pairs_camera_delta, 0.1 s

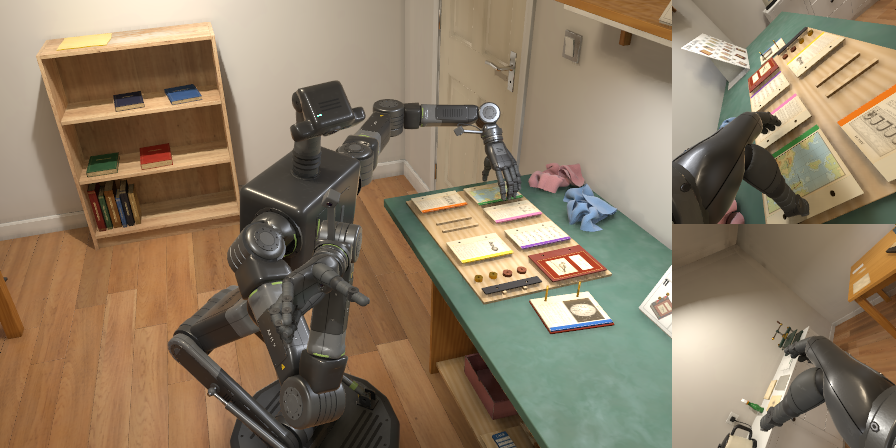R -17 125 889, 38 42 -82, -92 24 -30, 96, tips 15 -12 123, 21 106 124, 4 106 125, -13 107 122, -28 104 102. L 486 -110 1889, 6 87 49, -25 -46 85, 96, tips 15 20 119, 21 -113 120, 4 -114 121, -13 -115 117, -28 -111 97. Base. Camera 955, -6 -86 -51

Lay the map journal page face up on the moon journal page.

R: position x=+0 y=+0 z=+0 rotation rx=+0.0 ry=+0.0 rz=+0.0 | L: position x=-2 y=-9 z=+19 rotation rx=+0.4 ry=-0.2 rz=+0.1 thumb thumb_x=+0 thumb_y=+0 thumb_z=+0 index index_x=+0 index_y=+0 index_z=+0 middle middle_x=+0 middle_y=+0 middle_z=+0 ring ring_x=+0 ring_y=+0 ring_z=+0 little little_x=+0 little_y=+0 little_z=+0
